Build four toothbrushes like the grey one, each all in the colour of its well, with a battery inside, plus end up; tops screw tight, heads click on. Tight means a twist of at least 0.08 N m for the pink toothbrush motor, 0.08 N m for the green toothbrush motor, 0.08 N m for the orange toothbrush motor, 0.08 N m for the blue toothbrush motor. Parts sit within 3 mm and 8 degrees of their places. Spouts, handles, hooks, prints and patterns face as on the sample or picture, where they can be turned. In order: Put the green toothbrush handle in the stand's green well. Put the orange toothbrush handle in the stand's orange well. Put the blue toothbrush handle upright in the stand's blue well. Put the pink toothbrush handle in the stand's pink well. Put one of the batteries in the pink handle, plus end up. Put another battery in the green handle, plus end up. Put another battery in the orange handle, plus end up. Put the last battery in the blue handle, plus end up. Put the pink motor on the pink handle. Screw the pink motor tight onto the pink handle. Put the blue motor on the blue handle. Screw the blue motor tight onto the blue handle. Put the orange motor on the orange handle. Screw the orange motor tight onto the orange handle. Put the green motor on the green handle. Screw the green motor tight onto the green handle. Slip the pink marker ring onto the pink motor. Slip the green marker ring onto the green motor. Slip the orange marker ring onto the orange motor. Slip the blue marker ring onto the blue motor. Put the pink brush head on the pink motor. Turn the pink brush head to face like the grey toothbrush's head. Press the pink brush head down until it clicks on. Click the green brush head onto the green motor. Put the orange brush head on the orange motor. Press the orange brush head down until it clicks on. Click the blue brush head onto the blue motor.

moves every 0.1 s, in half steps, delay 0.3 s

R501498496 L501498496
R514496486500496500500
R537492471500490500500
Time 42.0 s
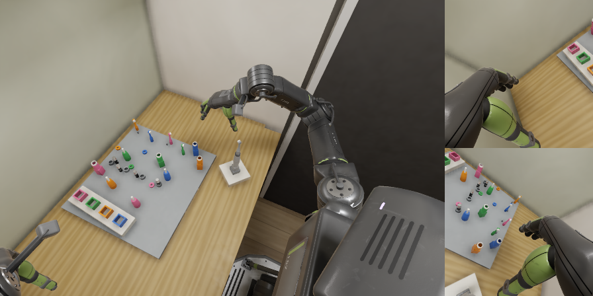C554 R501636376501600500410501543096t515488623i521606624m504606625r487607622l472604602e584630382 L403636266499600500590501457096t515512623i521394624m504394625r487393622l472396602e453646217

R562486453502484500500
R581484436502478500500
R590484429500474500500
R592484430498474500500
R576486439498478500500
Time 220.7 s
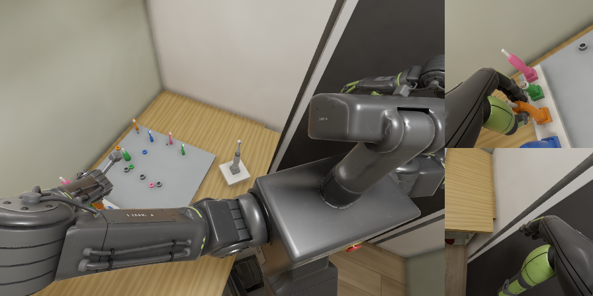C554 R613622383500600500442500582096t515488623i521606624m504606625r487607622l472604602e686604327 L404670320500600500587500450014t516469624i523441625m507439625r490457556l478458551e446564262

L500502498500604498500
L502502498498604498500
L500502498498604500500
L500502498500604500500
L500502498500606500500
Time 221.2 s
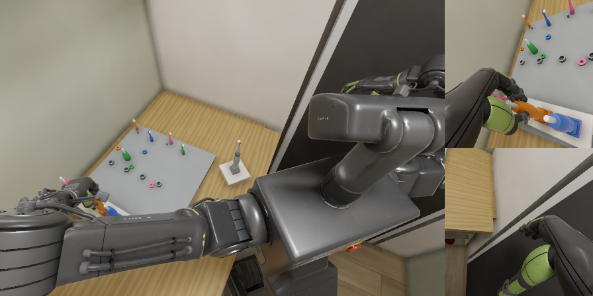C554 R612622383500600500442500582096t515488623i521606624m504606625r487607622l472604602e686604327 L405670320500600500508500400014t516469624i523441625m507439625r490457556l478458551e442569263

L498502498498606500500
L498502500498606500500
L498502500498604500500
L498502500498604500500e476540559
L498502500498604500500
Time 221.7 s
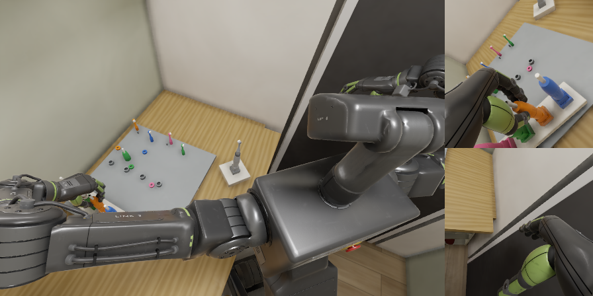C554 R612622383500600500442500582096t515488623i521606624m504606625r487607622l472604602e686604327 L405670319500600500422500438014t516469624i523441625m507439625r490457556l478458551e432584271

L500502502498606500500
L500502502500604500500
L498502502500604500500
L498502502500606502500
L500502502500604502500
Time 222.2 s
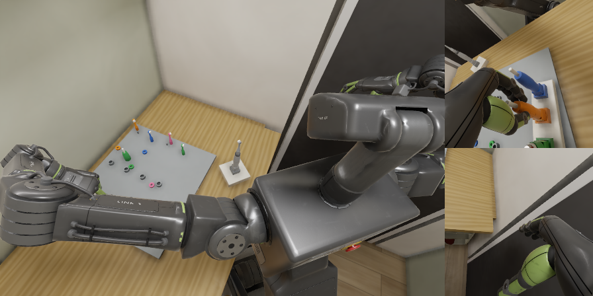C554 R612622384500600500442500582096t515488623i521606624m504606625r487607622l472604602e686604327 L404670319500600500404500529014t516469624i523441625m507439625r490457556l478458551e429589287

L500502502500590500500
L500502502502568500500
L500502502502538500500
L500502502500514500500
hold
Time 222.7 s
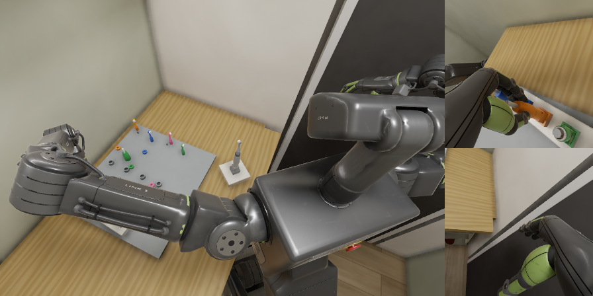C554 R612622384500600500442500582096t515488623i521606624m504606625r487607622l472604602e686604327 L404670319500600500462500593014t516469624i523441625m507439625r490457556l478458551e432583292

hold
Lt500483494i499508497m499509496
L500500500t500494499i500503500m500503499
Lt500501500i500499500m500499500
L502500502502496500500t500503500i500497500m500497500
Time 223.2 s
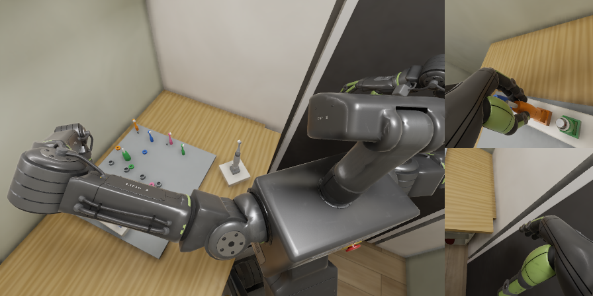C554 R612622384500600500442500582096t515488623i521606624m504606625r487607622l472604602e686604327 L404670319500600500473500596015t516469624i524441625m506439625r490457556l478458551e432582292

L502500500502474500500t500505500i500495500m500494500
L502500500500450500500t500506500i500491500m500493500r500502504l500502504
L500500500500426500500t500504500l500501503
L500498500500410500500t499501500i500496500m500498500r500502507l501502506
L502498498502402500500
L502498498500400500500l500500503
L502498498500400500500r500500502l500500502e495510453
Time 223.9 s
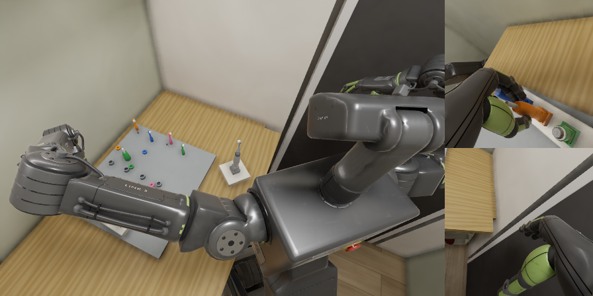C554 R612622384500600500442500582096t515488623i521606624m504606625r487607622l472604602e686604327 L404670319500600500435500576030t516476624i524432625m506431625r490459559l478460554e430586291

L502498498500402500500r500500502
L504498501500402500500r500500502
L504498501500402500500l501500501
L504498503500402502500r500501501e523464443
L504498503500402502500
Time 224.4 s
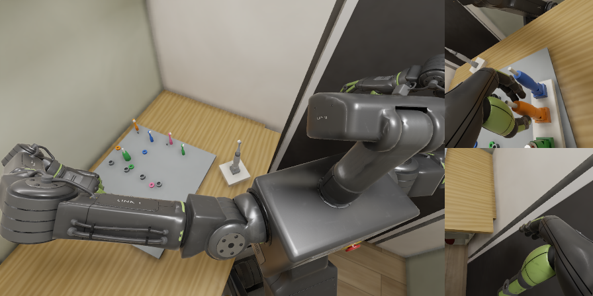C554 R612622383500600500442500582096t515488623i521606624m504606625r487607622l472604602e686604327 L404670319500600500400500494029t515475624i524432625m506431625r490459564l478461558e429589277

L502498500500400500500
L500498500502402500500
L500498500500402502500
L500498500500404502500
L500498500500418502500
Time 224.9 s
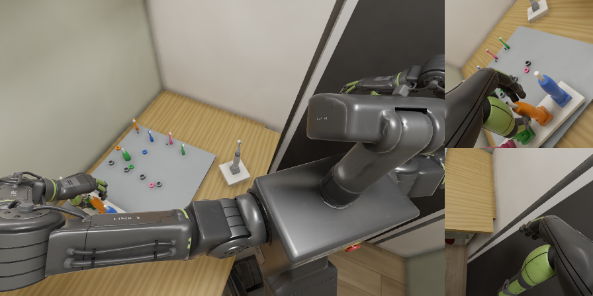C554 R612622383500600500442500582096t515488623i521606624m504606625r487607622l472604602e686604327 L405670320501600500445500417029t515475624i524432625m506431625r490460566l479461559e437577264

L500498500500436502500
L498498502500464500500
L498500502
hold
hold
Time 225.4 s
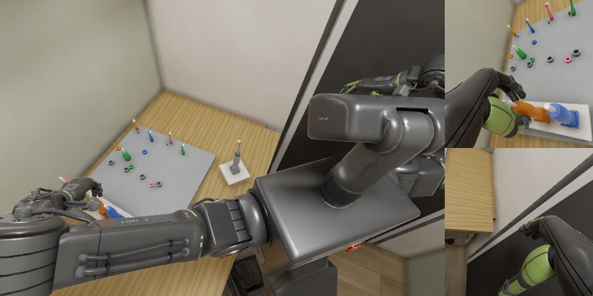C554 R612622383500600500442500582096t515488623i521606624m504606625r487607622l472604602e686604327 L405670319501600500516499401029t515475624i524432625m506431625r490460566l479461559e444568261

hold
hold
L502496502
L501496504
hold
hold
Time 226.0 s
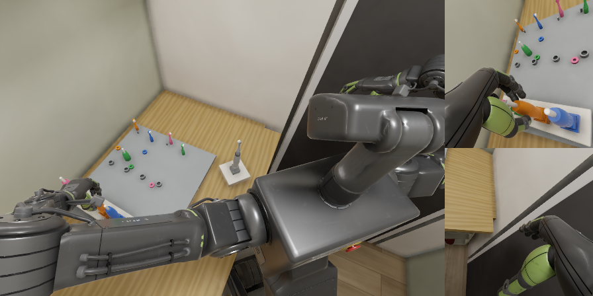C554 R612622383500600500442500582096t515488623i521606624m504606625r487607622l472604602e686604327 L405670320501600500517500402029t515475624i524432625m506431625r490460566l479461559e444568261

hold
L500498500t500495500i500504500m500504500
hold
Lt500495500i500504500m500504500
Lt500496500i500504500m500504500
Lt500496500i500504500m500504500
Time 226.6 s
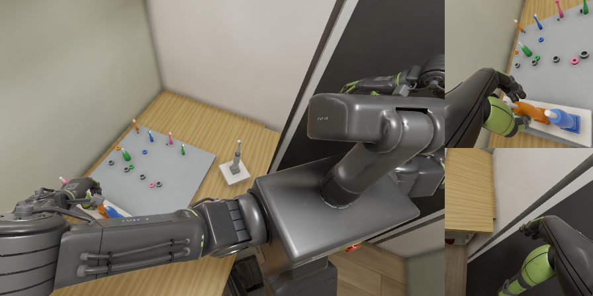C554 R612622383500600500442500582096t515488623i521606624m504606625r487607622l472604602e686604327 L405670320501600500517500402023t515472624i524434625m506434625r490460566l479461559e444568261

Lt500501500i500504500m500504500
Li500504500m500499500
L500500500500504502500i500505500
L500500500500524500500i500505500
L500500500500550500500t501494498i499501499m500503499
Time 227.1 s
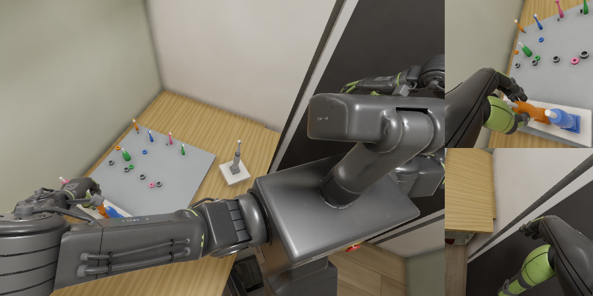C554 R612622383500600500442500582096t515488623i521606624m504606625r487607622l472604602e686604327 L405670320501600500517500402018t515471625i524440625m506437625r490460566l479461559e444568261

L500500500500574500500t501487497i499503498m500506498r500499498l500500498
L500500500500590500500t501486496i499503498m500507498r500500497
L500500500500596500500t500486496i499506498m500507498l501500497
L500500498498598500500t500485496i498507498m499509497r500500497e462550534
L500500498498598500500t500483494i498508497m499510496r500500497l501499498
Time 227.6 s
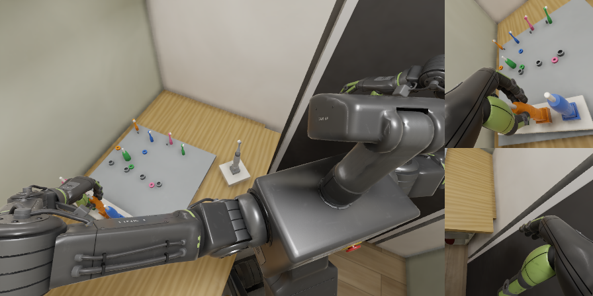C554 R612622383500600500442500582096t515488623i521606624m504606625r487607622l472604602e686604327 L405670320500600500466500406014t516468624i524442625m507437625r490460564l479461558e438575263

L500500500498598498500t500481494i498508497m499511496l500500498
L500500500498598498500t500479492i498509496m500511495r500500497l500500498e474548549
L500500498498598500500t500479492l500500498
L502500500500598500500r500499497l500499498
L502498502500598500500l500499498
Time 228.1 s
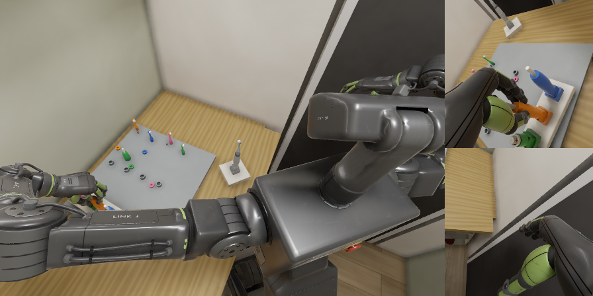C554 R612622383500600500442500582096t515488623i521606624m504606625r487607622l472604602e686604327 L404670319500600500405500470012t516467624i523443624m506438625r490460560l479460554e430588273

L502498502500598500500
L500498502498598500500t499479492r499499499l500499499
L500498502498598500500
L500498502500600500500
L500498500500598500500i499508497m500512495r500499499l500499499
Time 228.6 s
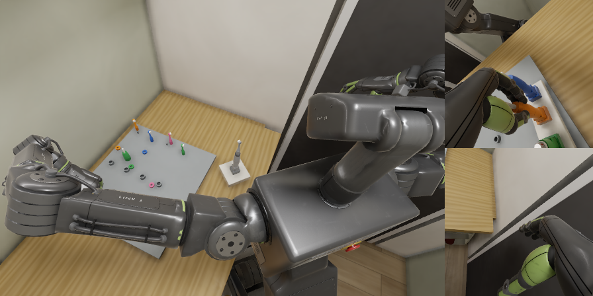C554 R612622384500600500442500582096t515488623i521606624m504606625r487607622l472604602e686604327 L404670319500600500418500557012t516467624i523443624m506437625r490459557l478459552e429588288

L500498500500594500500e514466502
L500498500500582500500
L502498500500562500500
L502498500500534500500t498483494i499506498m499511495r500499499
L500498500500512500500t498485495i499505498m499510496
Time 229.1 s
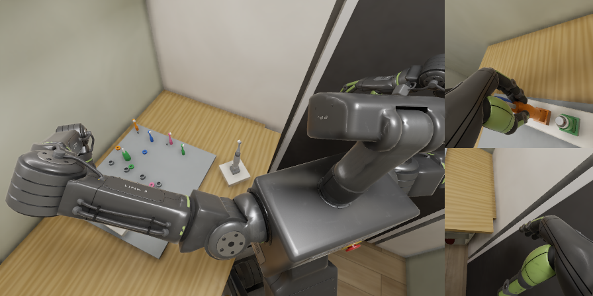C554 R612622384500600500442500582096t515488623i521606624m504606625r487607622l472604602e686604327 L403670319500600500492500600012t516467624i523443624m507437625r490458556l478458551e432581291

Lt498487496i499504499
hold
Lm500509496
hold
L502500498
L503500496
